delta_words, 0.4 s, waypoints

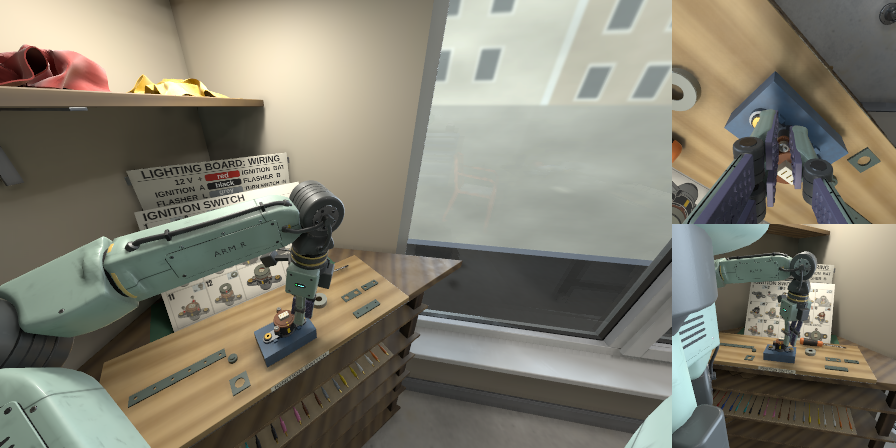R -73 381 325, -17 98 3, -16 0 -99, 8. Base. Camera 484, 0 47 88, 100 0 0

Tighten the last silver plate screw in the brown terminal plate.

R left 2 near 4 cw 25 open 4 B500500500
